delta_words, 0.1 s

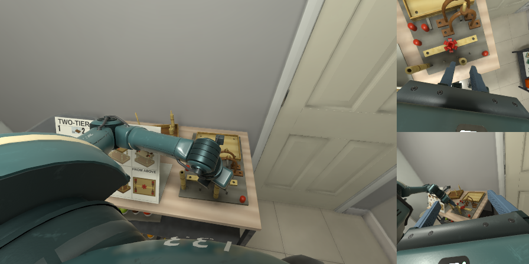R 370 211 43, -49 7 87, 87 12 48, 110. L 59 444 277, 22 93 29, 79 0 -61, 35. Base. Head 34 40. Camera 1411, 0 65 76, 100 0 0

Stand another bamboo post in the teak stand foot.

R right 0 L right 5 down 25 away 6 tipaway 0 B500500500 E499500
